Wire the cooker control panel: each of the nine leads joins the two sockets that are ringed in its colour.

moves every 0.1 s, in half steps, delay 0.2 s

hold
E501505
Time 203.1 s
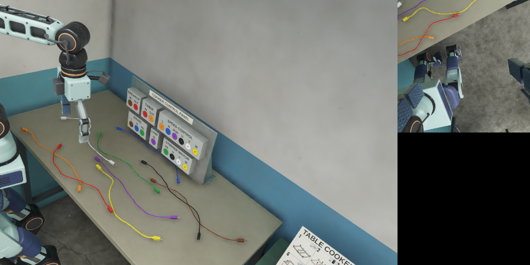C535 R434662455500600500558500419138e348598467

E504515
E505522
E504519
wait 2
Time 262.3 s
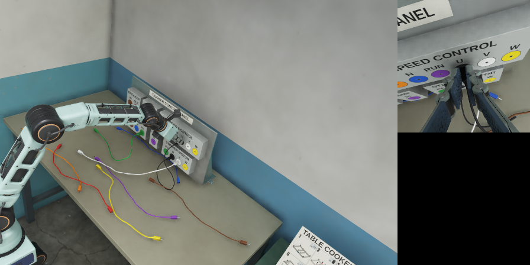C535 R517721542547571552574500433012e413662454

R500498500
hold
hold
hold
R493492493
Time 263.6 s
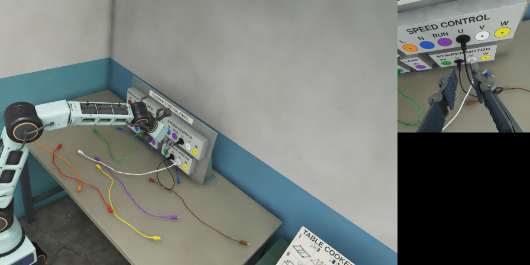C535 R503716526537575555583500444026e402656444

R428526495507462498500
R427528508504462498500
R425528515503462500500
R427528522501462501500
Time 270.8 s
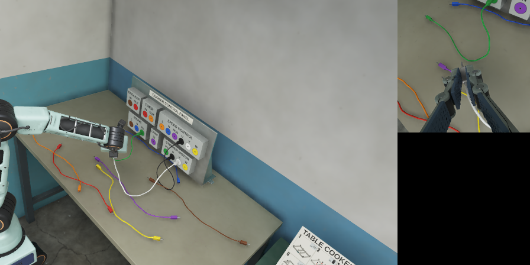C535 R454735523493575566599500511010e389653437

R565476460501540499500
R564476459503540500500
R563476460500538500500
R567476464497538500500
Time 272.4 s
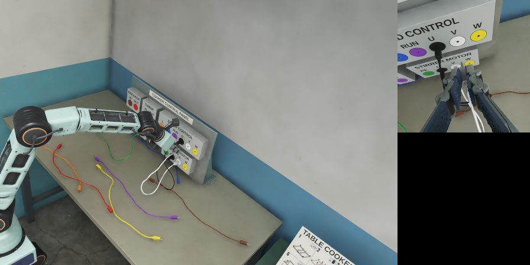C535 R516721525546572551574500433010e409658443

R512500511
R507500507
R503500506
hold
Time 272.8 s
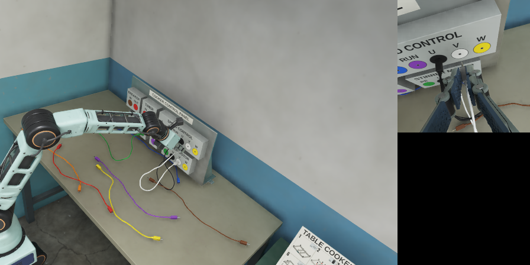C535 R520722529547571552574500433010e414661445

hold
R500500500
hold
hold
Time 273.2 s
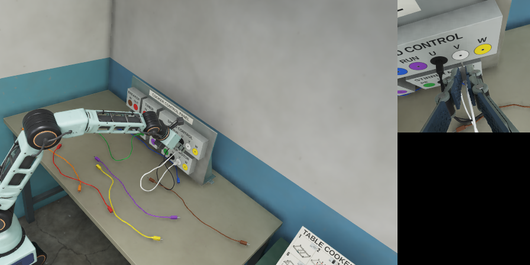C535 R520722529547571552574500433010e414661445

hold
R504500504
R510498510
R513498512
R513498512
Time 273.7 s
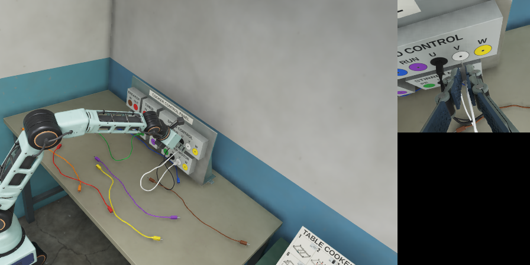C535 R521722530547571552574500433010e415661445

R512500511
R509502511
R506500508501500499500
hold
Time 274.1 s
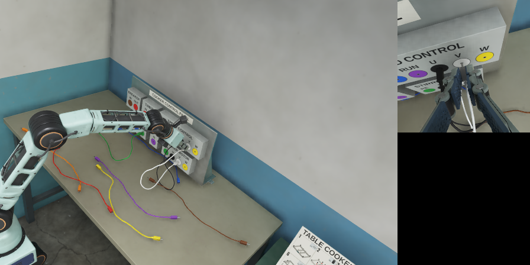C535 R523721532547571552574500433010e418663447

hold
hold
hold
R507500510
R515500517501500499500
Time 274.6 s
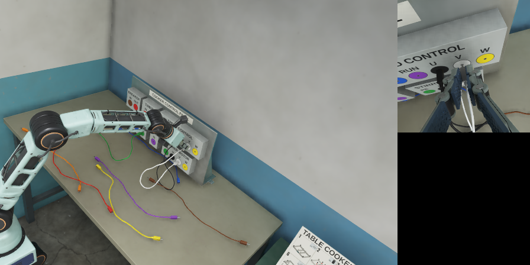C535 R524721533547571552574500433010e418663448

R519502521503500497500
R522502523504502496500
R517502519504502496500
hold
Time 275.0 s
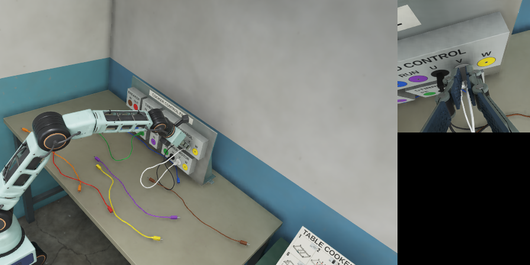C535 R525721534547571552574500433010e420664449

hold
hold
hold
hold
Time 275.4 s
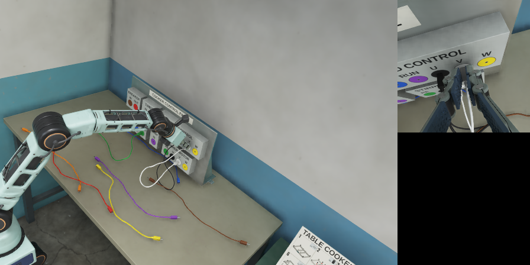C535 R525721534547571552574500432010e420665450

hold
R510502510
R503502503503500497516
R501502501
hold
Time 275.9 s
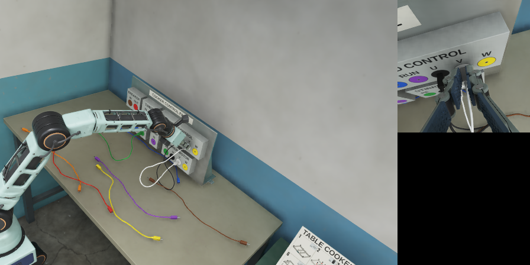C535 R525721534548571552574500432010e420664449

hold
hold
R500498500
hold
hold
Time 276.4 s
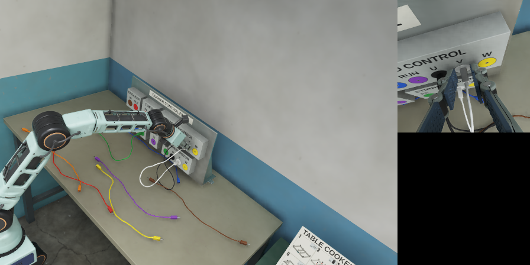C535 R525722534548570553574500433026e419664449

hold
R493492493
R484482482
R468470464494498503500
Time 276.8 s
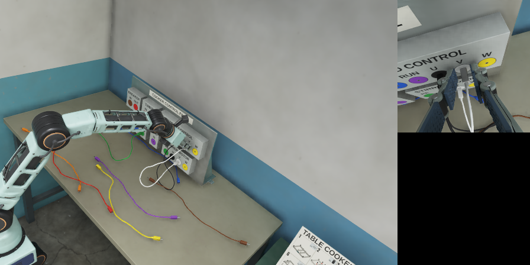C535 R525721534548570553574500432026e419664449

R452468449490496507500
R437480435493486507500
R426502430496476504500
R418518455500468500500
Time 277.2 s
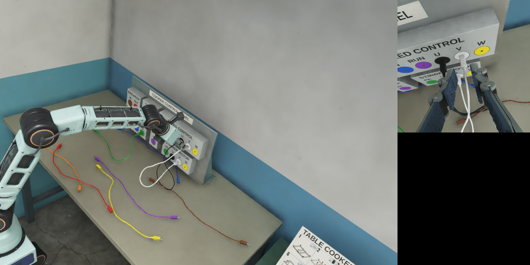C535 R517715526545573551576500435026e413660445

R411526492504464498500
R414532523506462497500
R418532546506462497500
R422530561503462500500
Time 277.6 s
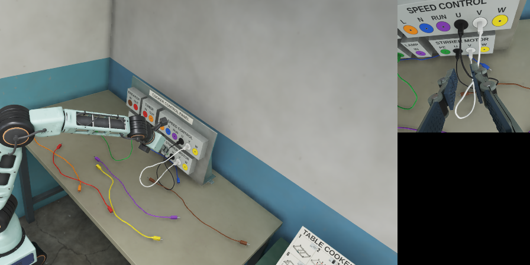C535 R499719518532572561589500454026e400655437

R427526568501462501500
R428526573501462501500
R430526571501462501500
R431526573500462500500
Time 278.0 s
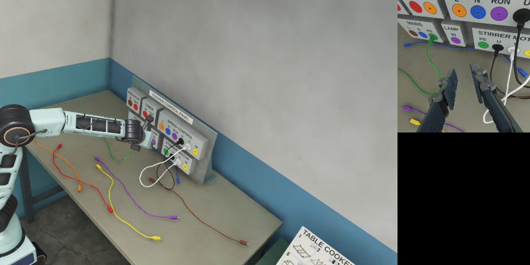C535 R482726532514570570598499481026e400655437

R431526573500462500500
R431526573500462500500
R430526574500462500500
R430528574499462501500
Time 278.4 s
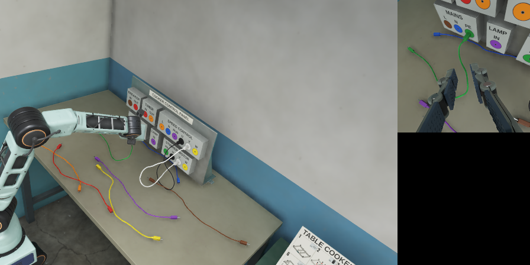C535 R467731547494570571600499510026e408657440

R428526573501462501500
R431526573501464501500
R431524573500464500500
R430526574500464500500
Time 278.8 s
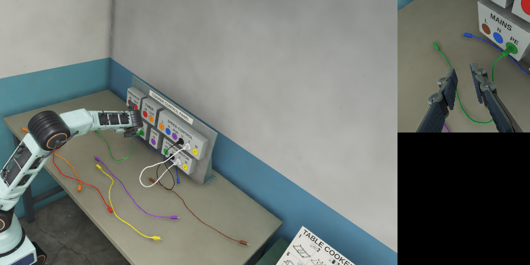C535 R451737563473570566593500538026e418663448

R431526573500464500500
R431526573500464500500
R434524570501466499500
R442522558503472500500
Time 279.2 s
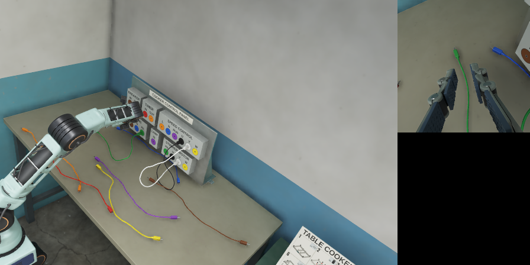C535 R435743580456571555578500562026e427673462

R452518548501480501500
R468512533500490500500
R478506523
R486502515
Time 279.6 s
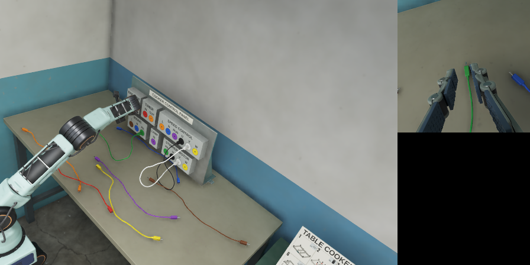C535 R424747591446571546565500576026e430685477

R492504509
hold
R499502501
R499500501
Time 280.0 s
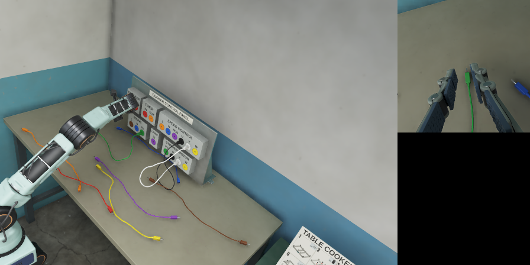C535 R421748594446571545565500576026e429686480

hold
hold
hold
R497510503
R493522504
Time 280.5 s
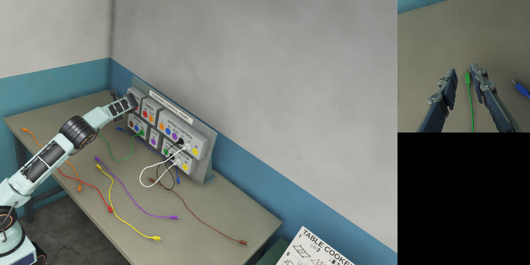C535 R421748595446571546565500576026e429686481

R489544506500504500500
R485556507500506500500
R487558507500506500500
R492548506500506500500
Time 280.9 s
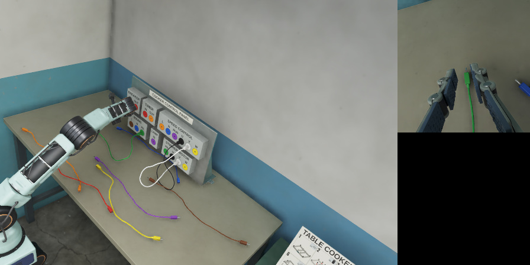C535 R419755596447571547566500575026e429687481

R496536502
R499524501
R500516500
R500510500
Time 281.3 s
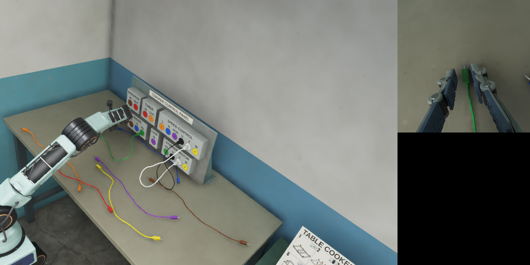C535 R417764597448571548568500573026e430689482

R501504499
R500504500
hold
R500500500
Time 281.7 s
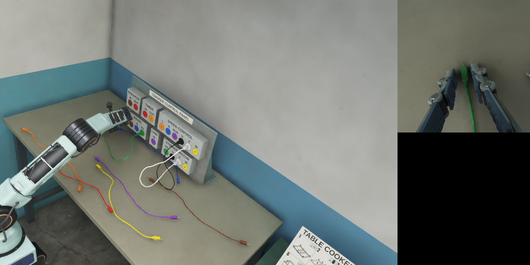C535 R417766597448571548568500573026e431690482

hold
hold
R500500500500500500474
hold
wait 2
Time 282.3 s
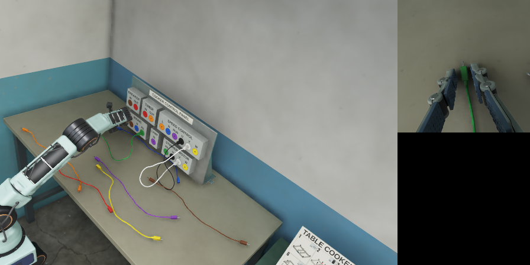C535 R417766597448571548568500573024e431690482

hold
hold
hold
hold
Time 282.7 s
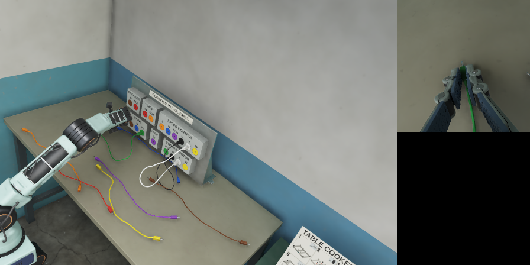C535 R417767597448571548568500573010e431690482

R500492500
R500480500
R506458494500502500500
R514434485500508500500
R526428472500518500500
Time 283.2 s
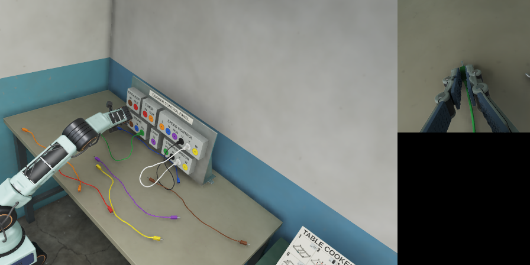C535 R417765597449571548568500573010e430689482

R536440459500530500500
R543454452499536499500
R547462448494536497500
R551472449490536496500
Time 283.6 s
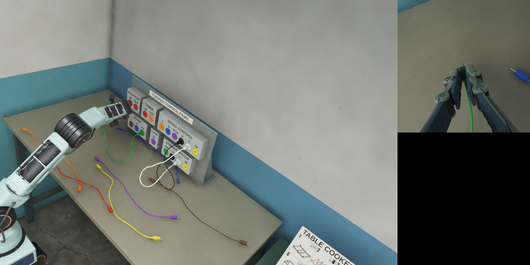C535 R422751591456571555578500563010e426678472

R552478451489536495500
R550482453486536495500
R550486453486536495500
R551490455487534496500
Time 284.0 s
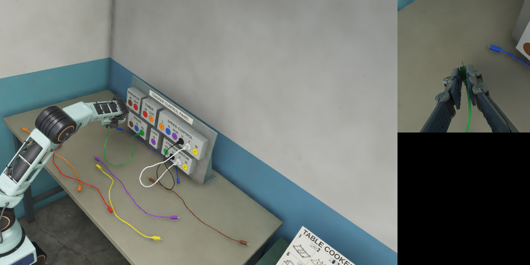C535 R433744580474575561592500539010e417666461

R555492453486536498500
R557496455484536499500
R558498456484536499500
R561502456487536499500
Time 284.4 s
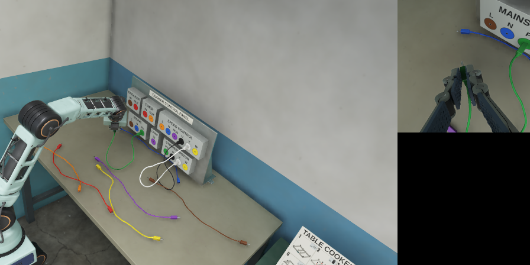C535 R445742570493582557599500512010e408661456

R561504459489536500500
R563508457490536502500
R564510456494536500500
R562510455501536499500
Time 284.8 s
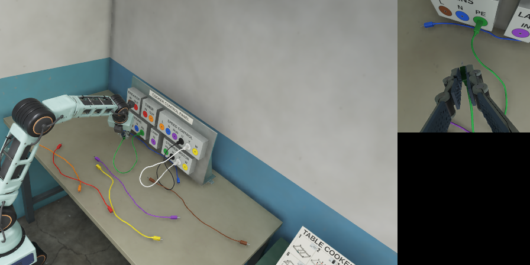C535 R458742560507587549599500485010e405660456

R557508458511536494500
R557510460517534491500
R556510465518532490500
R560512472517532488500
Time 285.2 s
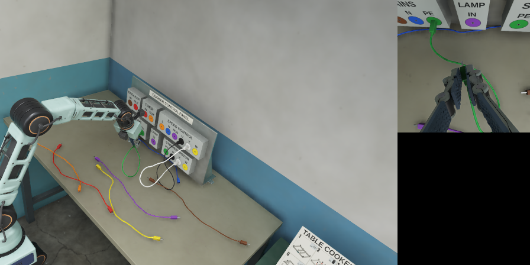C535 R472744551521586547591500459010e403658454

R565514479517532488500
R565516493514524488500
R567518508511514488500
R556516517508506491500
